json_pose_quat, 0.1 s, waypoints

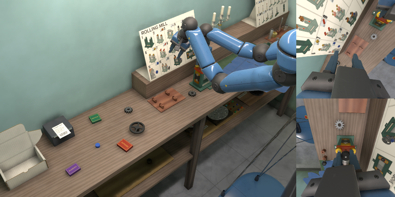R 663 -14 180, 0 0 -100, 98 20 0, 25. L 695 176 317, 39 -2 -92, -88 -30 -36, 44. Base. Camera -272 1177 1224, 57 -48 -67, -64 -77 1
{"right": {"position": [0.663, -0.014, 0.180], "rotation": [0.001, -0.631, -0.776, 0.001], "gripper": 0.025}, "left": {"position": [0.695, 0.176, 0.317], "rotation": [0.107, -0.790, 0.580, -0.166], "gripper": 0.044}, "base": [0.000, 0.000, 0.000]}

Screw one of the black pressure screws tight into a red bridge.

{"right": {"rotation": [-0.003, -0.892, -0.453, 0.001], "gripper": 0.000}, "left": {"position": [0.696, 0.177, 0.317]}}
